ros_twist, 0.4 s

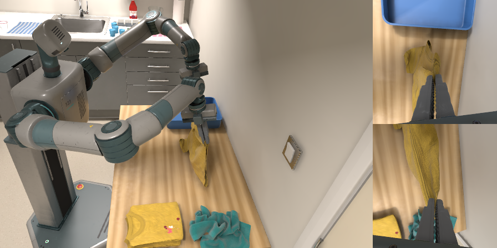R 710 -54 1074, 29 8 -95, 96 0 29, 4. L 636 258 1078, 23 1 -97, 86 46 21, 5. Base. Camera 704 -914 1798, -7 79 -61, 98 16 8

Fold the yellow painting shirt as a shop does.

right_twist: {linear: {x: 0.086, y: -0.009, z: 0.079}, angular: {x: -0.05, y: -0.14, z: 0.28}}
right_gripper: {position: 0.003}
left_twist: {linear: {x: 0.047, y: 0.041, z: 0.072}, angular: {x: 0.19, y: -0.13, z: -0.19}}
left_gripper: {position: 0.003}
cmd_vel: {linear: {x: 0.000, y: 0.000}, angular: {z: 0.000}}
